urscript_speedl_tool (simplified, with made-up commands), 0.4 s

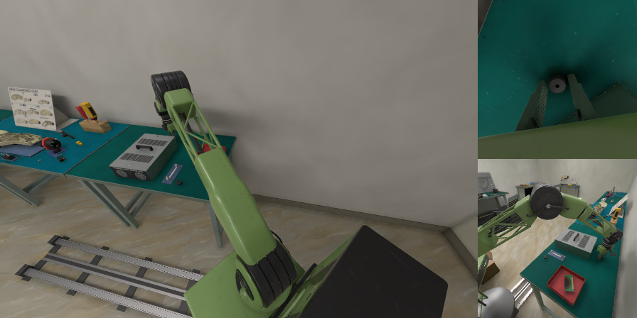R -483 687 979, 0 100 0, 72 1 -70, 38. Camera 693, 0 67 74, 100 0 0

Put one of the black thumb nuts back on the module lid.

speedl(in_tool([0.000, 0.000, 0.007, 0.00, 0.00, 0.00]), a=5)
rq_move(202)
